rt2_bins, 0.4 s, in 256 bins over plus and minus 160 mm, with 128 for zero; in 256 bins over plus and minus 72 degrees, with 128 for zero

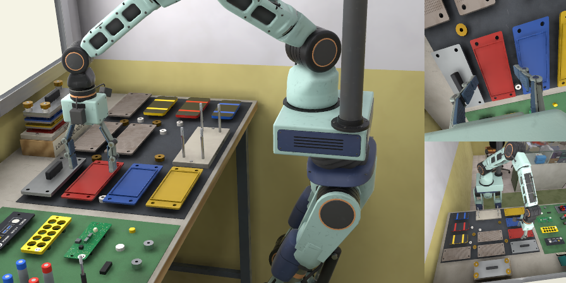R 546 255 59, 0 0 -100, -100 -1 0, 97. Base. Camera -194 1584 776, 27 -87 -41, -96 -28 -5

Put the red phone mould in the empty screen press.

0 127 129 110 128 128 129 76 128 128 128
